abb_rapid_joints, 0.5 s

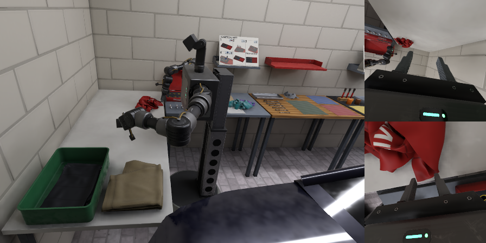R joints 89 108 -106 129 -64 -14 -73, 257 -553 851, 22 0 -98, 0 -100 0, 45. L joints 87 69 -90 115 -35 27 69, 494 236 1017, 16 -83 -53, 98 18 0, 60. Torso joints 709. Base. Camera 342 1350 1626, -14 -88 -46, -99 12 7
T_ROB_R: MoveAbsJ [89.4,108.2,-106.1,129.2,-64.4,-14.2,-73.1], vmax, fine, tool0;
T_ROB_R: g_MoveTo 44.9;
T_ROB_L: MoveAbsJ [87.0,68.6,-90.1,114.6,-35.4,26.5,68.5], vmax, fine, tool0;
T_ROB_L: g_MoveTo 60.2;
Set_torso [708.6];
Set_base [0.0,0.0,0.0];

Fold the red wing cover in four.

T_ROB_R: MoveAbsJ [87.2,104.7,-111.5,126.1,-59.4,-16.6,-74.1], vmax, fine, tool0;
